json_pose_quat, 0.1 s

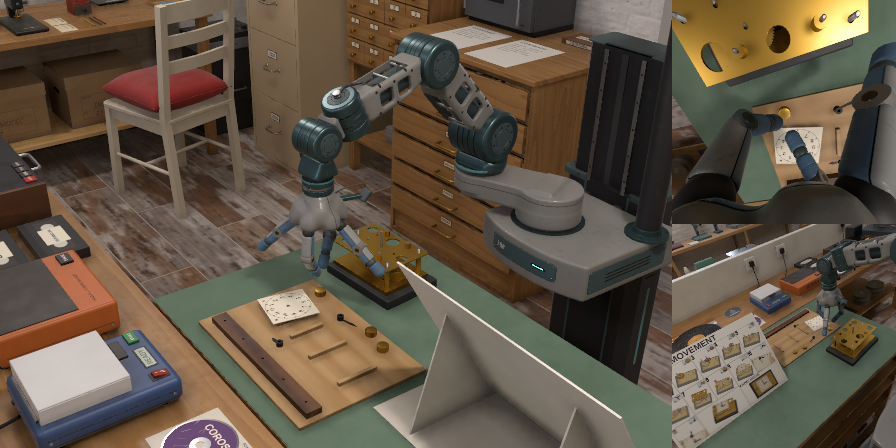R 578 -96 896, 0 0 -100, 83 56 0, 12, tips 0 -15 158, 124 0 138, 0 15 157, -124 0 138. Base. Camera 1292 1094 1725, -47 -75 -47, -84 54 -1
{"arm": {"position": [0.578, -0.096, 0.896], "rotation": [0.002, 0.470, 0.883, 0.001], "gripper": 0.012, "thumb": [0.000, -0.015, 0.158], "index": [0.124, 0.000, 0.138], "middle": [0.000, 0.015, 0.157], "ring": [-0.124, 0.000, 0.138]}, "base": [0.000, 0.000, 0.000]}

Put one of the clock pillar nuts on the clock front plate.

{"arm": {"position": [0.578, -0.096, 0.892], "rotation": [0.002, 0.469, 0.883, 0.001]}}
